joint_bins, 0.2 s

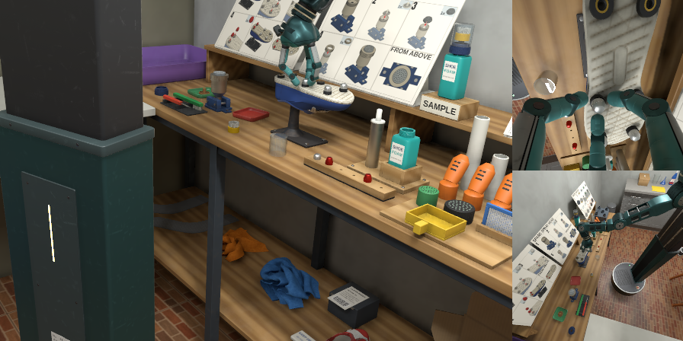R joints 7 54 33 21 -105 50, 619 -47 179, 12 -16 -98, 57 -80 20, 28, tips 0 -22 152, 20 11 152, -18 11 152. Torso joints 830. Base. Camera -696 -640 504, 81 44 -38, 50 -86 6

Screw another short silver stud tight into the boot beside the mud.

128 131 121 128 132 126 49 128 128 128 128 128 128 128 128 128 128 128 128 128
